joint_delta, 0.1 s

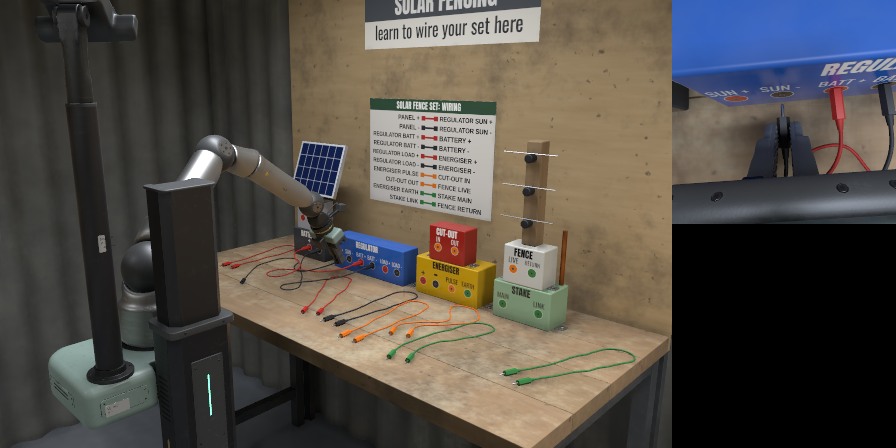R joints 58 52 -31 81 36 25 -11, 180 -706 51, 0 -50 -87, -100 0 0, 12. Torso joints 485. Base. Camera -1193 587 630, 71 -66 -24, -68 -73 -1

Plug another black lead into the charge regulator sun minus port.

R507516497469498515507488 B500500500
